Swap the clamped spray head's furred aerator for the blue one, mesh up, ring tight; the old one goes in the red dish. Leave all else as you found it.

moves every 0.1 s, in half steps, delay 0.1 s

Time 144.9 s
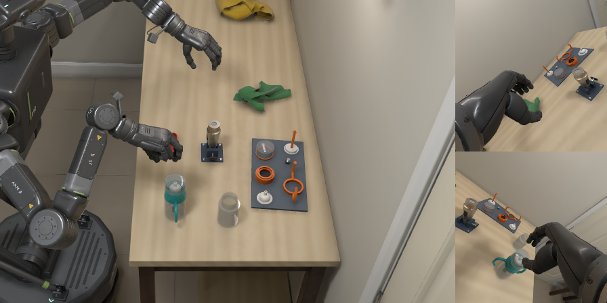C546 R484823550530595500595470500035t515522624i524572626m506572625r490540566l478539560e419827489 L508819645529596497409529531056t515489624i521418626m504418625r488417621l473416609e434799722

hold
hold
hold
hold
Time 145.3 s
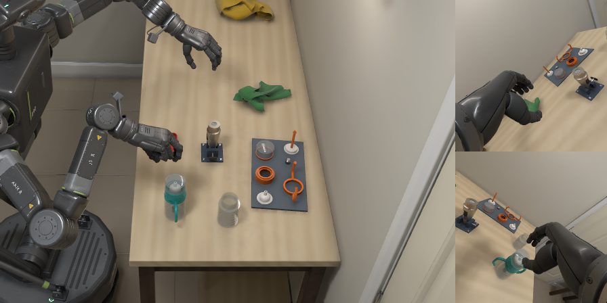C546 R484823550530595500595470500035t515522624i524572626m506572625r490540566l478539560e419827489 L508819645529596497409529531056t515489624i521418626m504418625r488417621l473416609e434799722

done
